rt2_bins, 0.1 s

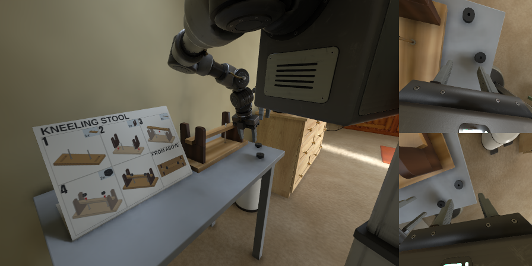R 537 -278 171, -1 1 -100, 29 -96 -1, 58. L 461 -112 101, 10 -34 -94, -94 -35 3, 58. Base. Camera -156 438 393, 86 -41 -32, -43 -90 0

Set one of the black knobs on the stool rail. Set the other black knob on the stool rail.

0 126 133 111 128 127 132 121 120 119 119 124 125 129 121 128 128 128
